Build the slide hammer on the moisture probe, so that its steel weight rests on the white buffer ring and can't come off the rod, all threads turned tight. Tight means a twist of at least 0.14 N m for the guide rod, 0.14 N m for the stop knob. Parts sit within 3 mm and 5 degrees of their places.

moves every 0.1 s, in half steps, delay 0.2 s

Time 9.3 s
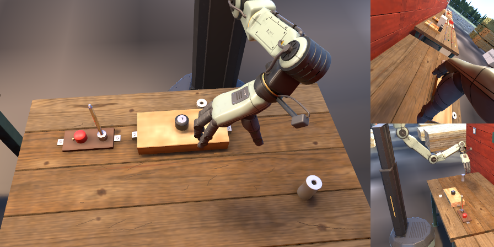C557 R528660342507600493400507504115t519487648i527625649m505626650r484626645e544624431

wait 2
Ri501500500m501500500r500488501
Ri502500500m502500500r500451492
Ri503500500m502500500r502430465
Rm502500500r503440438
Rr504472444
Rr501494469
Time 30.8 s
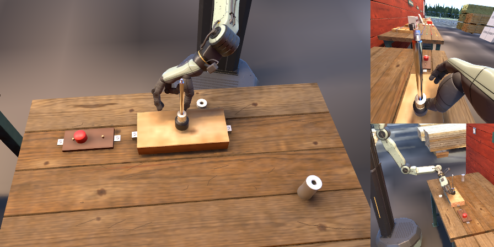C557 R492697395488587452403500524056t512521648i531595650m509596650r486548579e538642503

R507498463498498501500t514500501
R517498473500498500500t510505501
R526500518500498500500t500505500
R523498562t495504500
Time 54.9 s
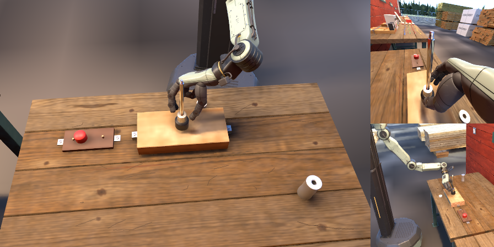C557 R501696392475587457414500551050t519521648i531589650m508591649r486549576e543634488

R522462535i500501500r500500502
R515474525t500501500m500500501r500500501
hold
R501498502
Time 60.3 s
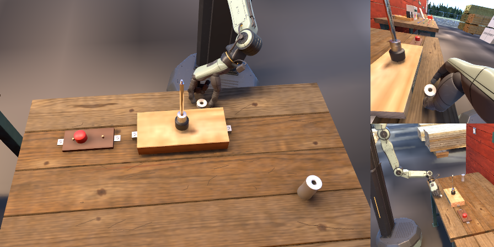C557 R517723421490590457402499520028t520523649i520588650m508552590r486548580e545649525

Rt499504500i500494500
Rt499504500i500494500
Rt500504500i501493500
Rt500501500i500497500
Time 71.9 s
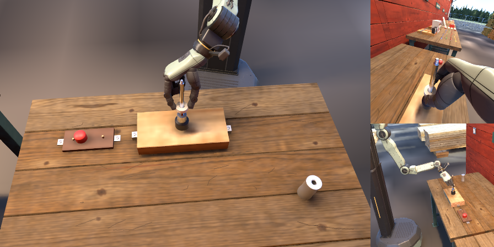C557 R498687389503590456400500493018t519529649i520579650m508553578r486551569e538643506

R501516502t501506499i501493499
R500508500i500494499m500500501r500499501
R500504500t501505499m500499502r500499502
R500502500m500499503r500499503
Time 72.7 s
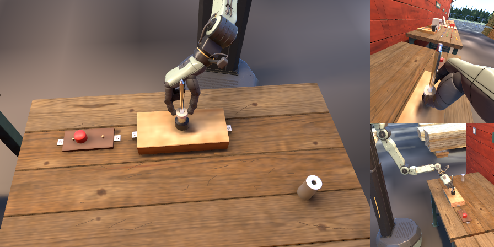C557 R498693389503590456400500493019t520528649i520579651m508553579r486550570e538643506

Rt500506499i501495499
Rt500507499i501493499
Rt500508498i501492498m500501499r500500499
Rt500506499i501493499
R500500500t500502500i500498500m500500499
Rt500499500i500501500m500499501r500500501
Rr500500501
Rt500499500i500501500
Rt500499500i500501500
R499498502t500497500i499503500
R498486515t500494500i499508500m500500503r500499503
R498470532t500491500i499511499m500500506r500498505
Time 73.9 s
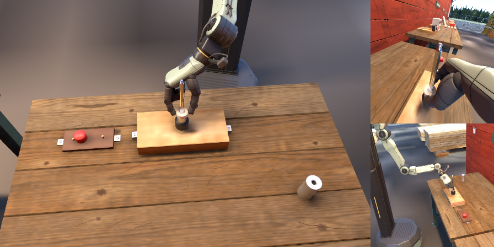C557 R498693389503590456400500493021t520527649i520581651m508553579r486550571e538643506

R497460544t500491500i500510499m500500506r500499506
R501458551501498502500t500495500m500500506r500499505
R531468552502492501500t500499500i500503500m500500504r500500504
R564486547504486501500t500501500m500500503
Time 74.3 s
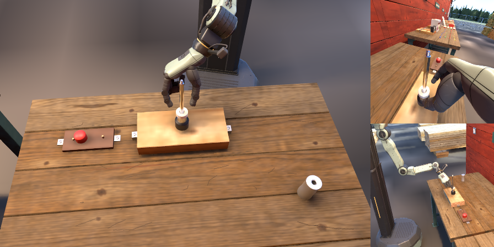C557 R498687395503590456400500493035t520518649i519592650m508552585r487549575e538645512

R594508533504478501500
R612522515504472501500m500500501
R617524489504470501500
R615516465502470499500
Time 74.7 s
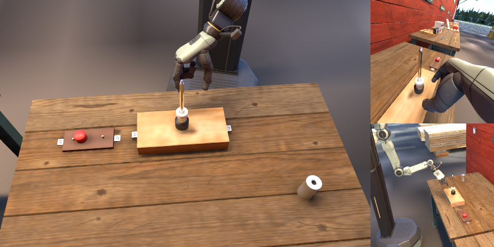C557 R510684405507591458401499483037t520517649i520595650m508552589r487549579e542648523

R603510443501470498500
R589504430501472498500
R567500440502480499500
R545498459502486499500
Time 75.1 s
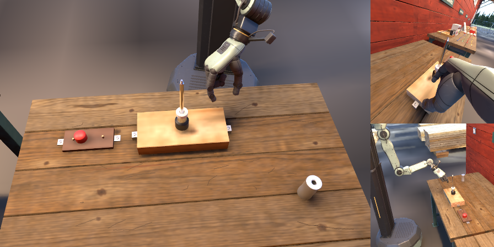C557 R535688400515591462407499462037t520518649i520595650m508552589r487549579e545648521

R521498480499492498500
R507498494
hold
hold
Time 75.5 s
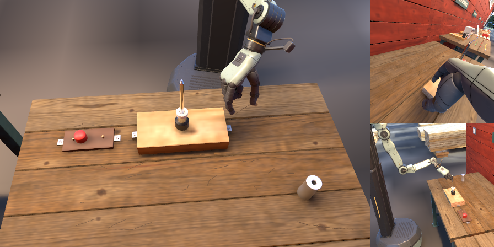C557 R545688390519592465412500452037t520518649i520595650m508552589r487549579e547646513

hold
Rt500497500i501505501m499500505
Rt500488502i504514502m498506527
Rt500479501i506520501m498533552
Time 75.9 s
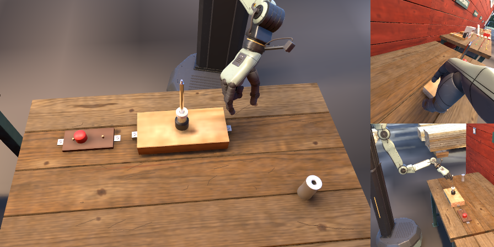C557 R545688390519592465412500452037t520517649i520595650m508552589r487549579e547646513

Rt500476499i509523499m501563552
Rt500481497i504512499m503560532
Ri505509498m501535508
Rm501519500
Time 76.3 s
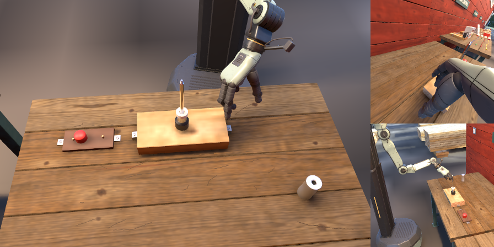C557 R545688390519592465412500452095t519494649i528619651m507596647r487549579e547646513

Ri502503499
B501500500
B507500500
B519500500
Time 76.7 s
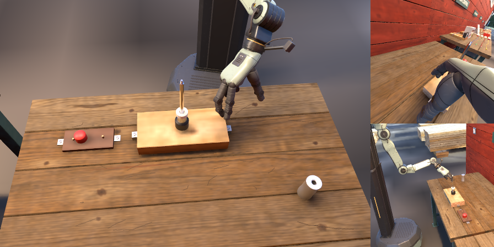C557 R545688390519592465412500452115t519487647i531622650m509625650r487549579e547646513

B533500500
B543500500
B549500500
B551500500
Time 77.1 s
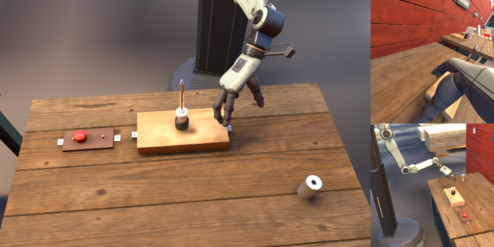C557 R544687381519591464412500452115t519487647i531623650m509625650r487549579e546646506

B548500500
B540500500
B530500500
B517500500
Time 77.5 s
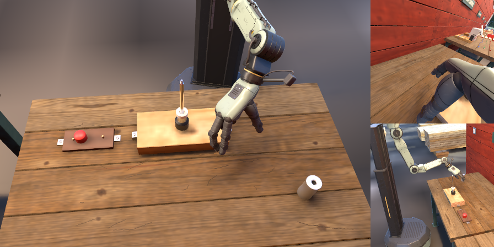C557 R540688359519592465412500452115t519487647i531623650m509625650r487549579e542646484

hold
hold
hold
R500500500
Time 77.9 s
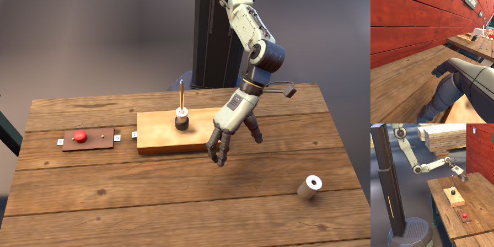C557 R539688352519592465412500452115t519487647i531623650m509625650r487549579e541646476

hold
hold
hold
hold
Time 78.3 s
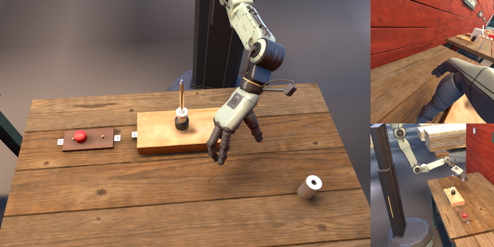C557 R539688353519592465412500452115t519487647i531623650m509625650r487549579e541646476

R521502494500494500500t500503501i500498500m500497500
R546508486500488500500t500506501i500494500m500493500
R575512478500480500500t500509501i500492500m500490500
R598514473499474498500t500511500i500493499m500489500
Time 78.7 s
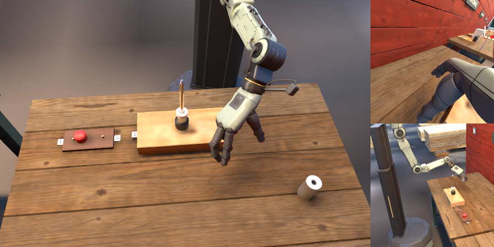C557 R542688352520592466414500449115t519488648i530620651m509624650r487549579e541646476

R612516472499470498500t500511500i500493499m500489500
R616516471497470497500t500511500i500491499m500489500
R614516469497470497500t500510500i500490500m500489500
R604516472497472497500t500506500i500497500m499500500
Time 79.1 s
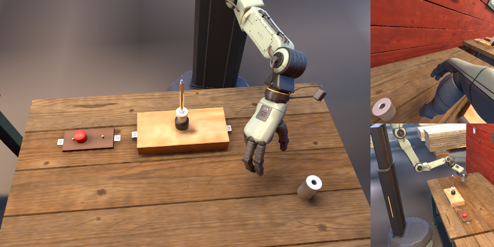C557 R564691346527591470426500433089t520502649i530610650m509610650r487549579e545644471

R581512478497478497500t500505500i500499500m500498500
R554506485497484497500t499500500i500499500m500498500
R527502493t500503500i500495500m500495500
Rt500503500m500495500
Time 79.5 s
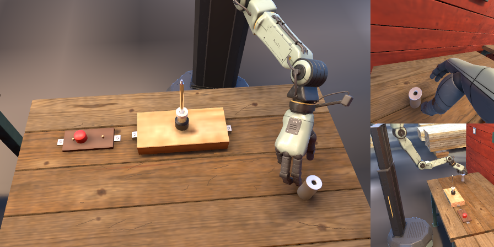C557 R583695341533591474438500422076t520509649i530604650m508605650r487549579e551640464

Rt500504500i500499500m500499500
Rt500501500i500499500m500499500
Rt500501500m500499500
Rt500505500i500497500m500497500r500500499
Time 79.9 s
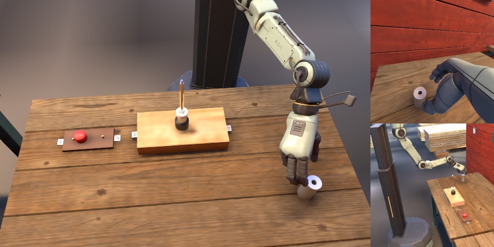C557 R587695341535590474441500419068t519513649i530600650m508600650r487549579e552640463

Rt500501500i500499500m500499500r500500501
hold
Rt500498500r500500501
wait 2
R512520492t500501500i500499500m500499500
R523540485
R527552484
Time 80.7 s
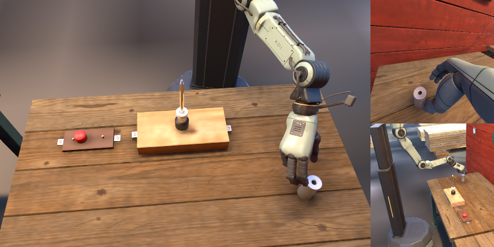C557 R587695340535590474441500420065t519514649i530598650m508599650r487549580e552640463

R525552485
R520544488
R512532491
R505518497
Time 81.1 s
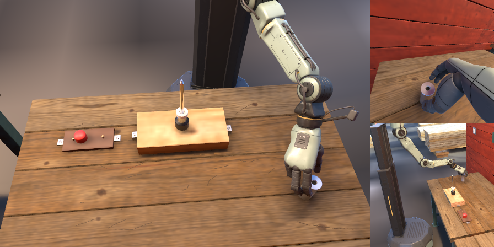C557 R593706337535590474441500419064t519515649i530598650m508598650r487549580e556636457

hold
hold
hold
R500500500
hold
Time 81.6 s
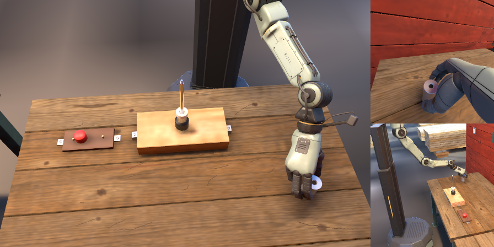C557 R594710336535590474441500420064t519515649i530598650m508598650r487549580e558633453

hold
R499498498t500501500i500498500m500498500
Rt500505500i500495500m500495500
Rm500495500
R500502500t500505500i500495500m500495500
Rt500504500i500495500m500495500
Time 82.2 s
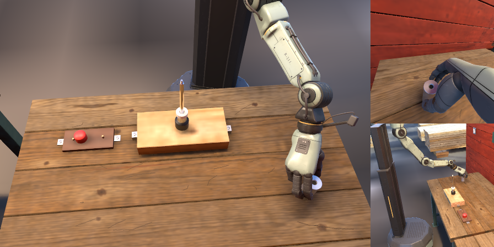C557 R594710336535590474441500420058t519517649i530594650m508595650r487549580e558633453

Rt500504500i500495500m500495500
Rt500504500i500495500m500495500
Rt500504500i500495500m500495500
Rt500504500i500495500m500495500
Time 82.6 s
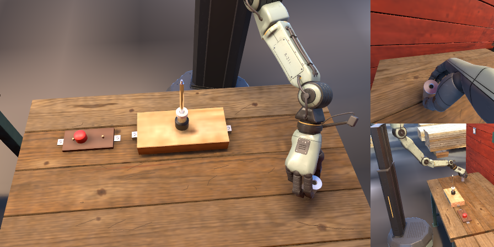C557 R594710336535590474441500420047t520522649i530588650m508589650r487549580e558633453

Rt500504500i500495500m500495500
Rt500505500i500498500m500499500
Rt500510498i500495499m500495498r500500498
Rt501521494i499490497m500490496r500500496
Rt503530491i499485496m499485495
Rm499486495r500500496
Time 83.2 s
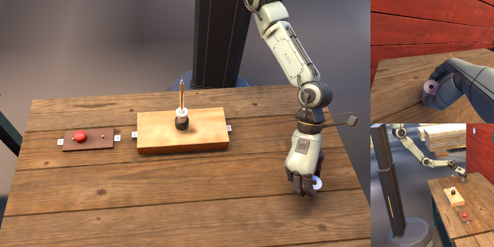C557 R594710336535590474441500420038t520526649i531584650m508584650r486549580e558633453

Rt502530491i498485496m499485495r500500497
Rr500500497
Rr500501497
hold
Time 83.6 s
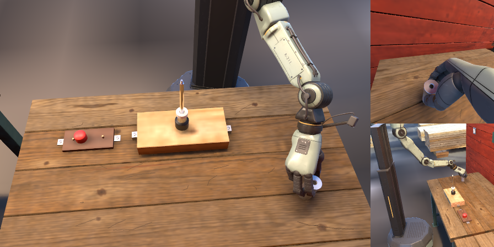C557 R594710336535590474441500420036t520528648i531582650m508583649r487549575e558633453

Rr500501497
hold
Rr500501497
hold
hold
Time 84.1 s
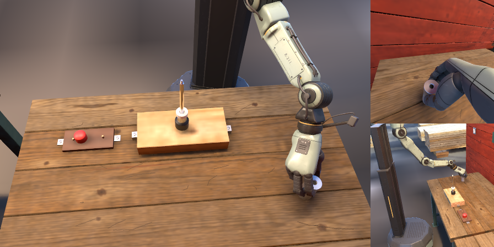C557 R594710336535590474441500420036t520528648i531582650m508583649r486550571e558633453

Rr500501499
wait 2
R498478501
R497456503
R489434507500502500500
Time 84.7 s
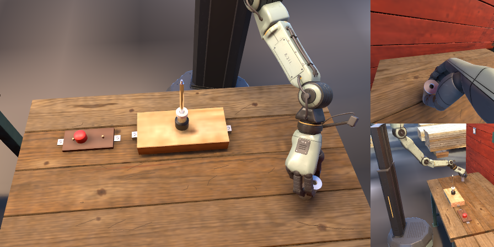C557 R594710336535590474441500420036t520528648i531582650m508583649r486552568e558633453

R477420521500506500500
R459422538500512500500
R447430548501516502500
R438436554502518501500
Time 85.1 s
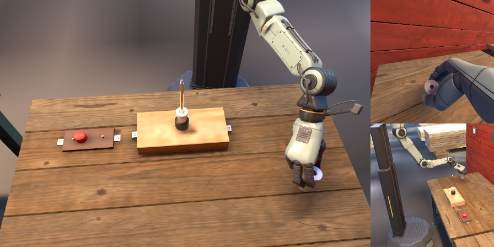C557 R590697339534590474438500422035t518528648i531582650m508583650r486552568e555637459

R434432555502520501500t505529492i498485496
R433432560502520501500
R435432559501520502500
R435434559501520502500
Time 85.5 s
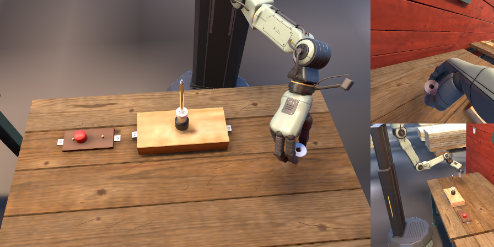C557 R576684351529591471427501431036t518528648i530582650m507583650r486552568e550643471

R433432558501520502500
R433432558501520502500
R433434560502520501500
R433434560502520501500
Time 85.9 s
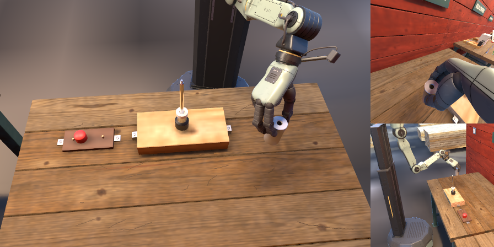C557 R562671364523591467418500443036t519528648i530582650m507583650r486552568e545647480

R433432560501520502500
R433434560499520502500
R433434558498520501500
R433434560500520500500
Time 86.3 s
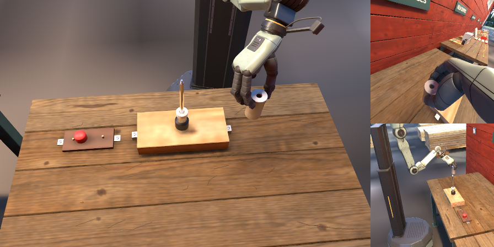C557 R547658377518592464410500456036t519528648i530582650m507583650r486552568e542648486

R433432560500520500500
R433434560499522502500
R433434558499522502500
R425442551498522501500
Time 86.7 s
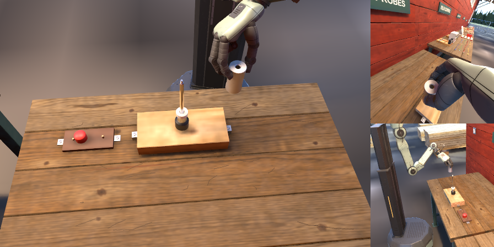C557 R533644389513591461405500470036t519528648i530582650m507583650r486552568e540649489

R414452542498522501500
R404468528498522501500
R399484511498520501500
R416494502498516501500
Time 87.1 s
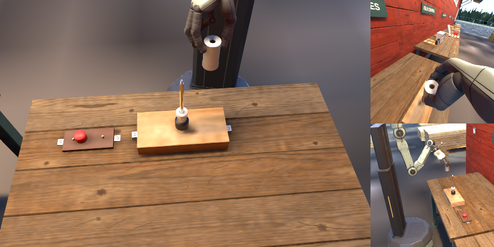C557 R518635399507591459401500483036t519528648i530582650m507583650r486552568e538649488

R437496498498514501500
R465496499
Rt505530491
hold
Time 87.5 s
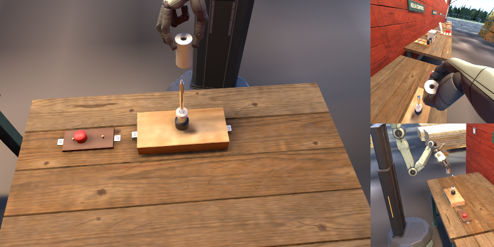C557 R499634399503590457400501496036t519528648i530582650m507583650r486552568e535648486

hold
hold
hold
R499494502498500501500
hold
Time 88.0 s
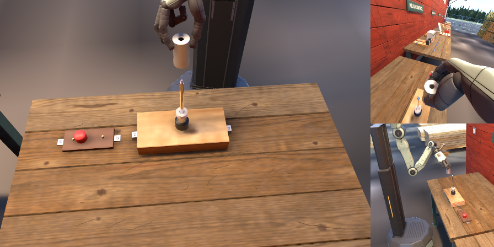C557 R498634399502590457400500496036t519528648i530582650m507583650r486552568e534648486

hold
hold
R502500485
R502504468
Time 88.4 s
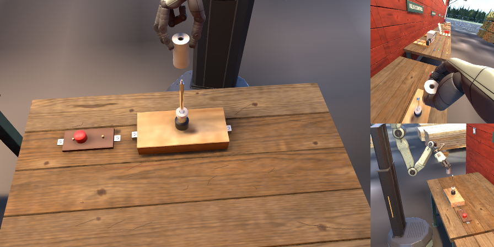C557 R498634399502590456400500496036t519528648i530582650m507583650r486552568e534648486

R502506460
R502508460
R500510471
R500512484
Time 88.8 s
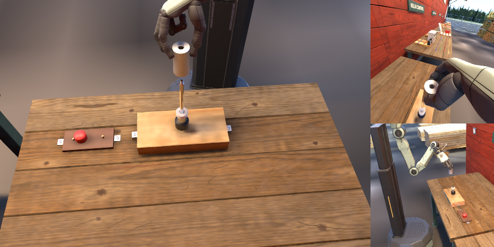C557 R498636392502590456400500496036t520528648i530582650m507583650r486552568e534648483

R500514494
R501516502
R501516504
R501518502
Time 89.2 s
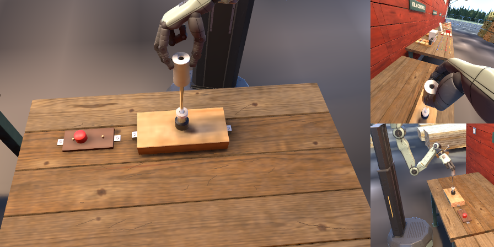C557 R498640388502590456400500496036t520528648i530582650m507583650r486552568e534647482

R501528502
R501540502
R501552502
R501560502
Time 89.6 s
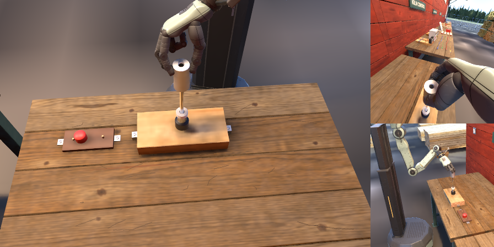C557 R498647389502590456400500496036t520528648i530582650m507583650r486552568e535648486

R501566502
R501566502
R501566502
R499562502
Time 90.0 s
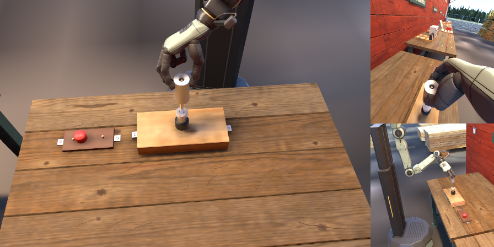C557 R499661389502590457400500496035t519528648i530582650m507583650r486552568e535649494

R498544501
R501526502
R501514502
R500512500
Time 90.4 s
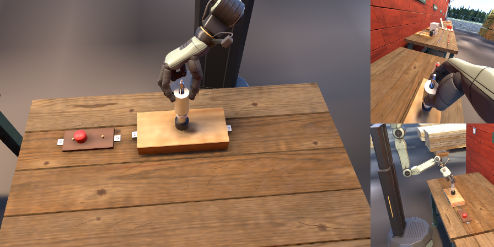C557 R498674389502590456400500496035t519528648i530582650m507583650r486552568e536650500

hold
R501502502
hold
hold
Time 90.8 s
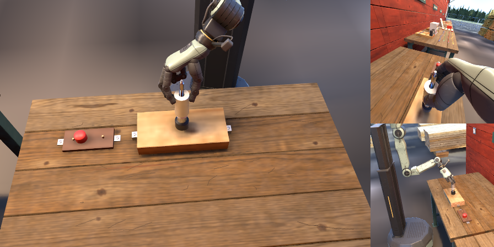C557 R499676389502590456400500496035t520528648i530582650m507583650r486552568e536650501

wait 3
R500504500t502515497i499492498m500492498
R500502500t499500500i500499500m500499500
Rt500499500i500501500m500501500
R499504498
Rt500500499i500501500m500501500
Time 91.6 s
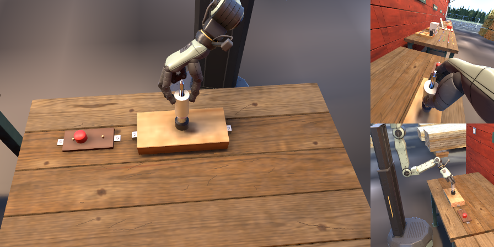C557 R498676389501590456400500496038t520526649i531583650m508583650r486552568e536650501

Ri500501500m500501500
Rt500496500i500505500m500505500r500500501
R499498504t500493500i500508500m500510500r500498505
R500486515t500490500i500511500m500511500r500499506
R500472529t500491500i500510500m500510500r500499506
